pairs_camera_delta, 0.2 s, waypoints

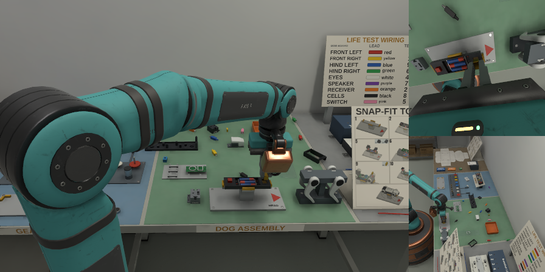R 176 104 873, -1 87 49, 100 -1 3, 11. Camera 616, 0 -87 -48

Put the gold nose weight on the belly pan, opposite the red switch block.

position x=-1 y=+6 z=+3 grip=-3
